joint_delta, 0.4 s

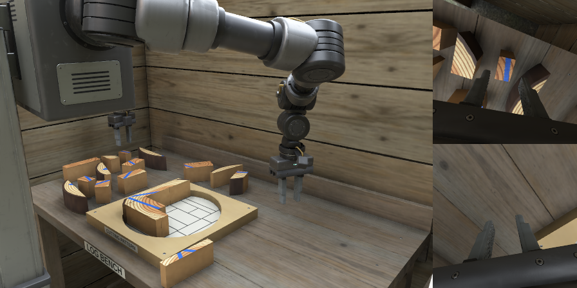R joints 79 25 -114 79 -60 -4 75, 545 -238 109, 0 0 -100, -94 33 0, 34. L joints 73 64 -108 73 -56 2 25, 449 588 110, 0 0 -100, 97 25 0, 46. Torso joints 945. Base. Camera -213 -854 556, 60 74 -29, 77 -63 -1

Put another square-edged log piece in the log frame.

L494496500492506503498500 B500500500
